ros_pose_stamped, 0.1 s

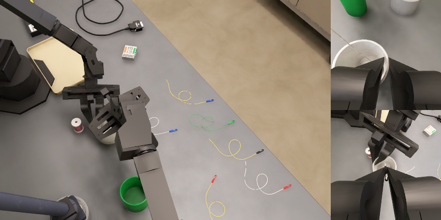R 210 125 170, -2 57 -82, 99 13 7, 4. L 177 178 68, -34 -53 -77, -86 51 3, 6. Camera 57 -316 945, 30 41 -86, 82 -57 1
right_pose: {position: {x: 0.2100, y: 0.1253, z: 0.1698}, orientation: {x: -0.622, y: -0.725, z: -0.219, w: 0.202}}
right_gripper: {position: 0.0039}
left_pose: {position: {x: 0.1773, y: 0.1779, z: 0.0680}, orientation: {x: 0.469, y: -0.816, z: 0.155, w: 0.299}}
left_gripper: {position: 0.0056}

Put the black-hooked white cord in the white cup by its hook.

right_pose: {position: {x: 0.2117, y: 0.1264, z: 0.1417}, orientation: {x: -0.628, y: -0.728, z: -0.196, w: 0.192}}
right_gripper: {position: 0.0000}
left_pose: {position: {x: 0.1775, y: 0.1782, z: 0.0681}, orientation: {x: 0.468, y: -0.817, z: 0.154, w: 0.299}}
left_gripper: {position: 0.0000}
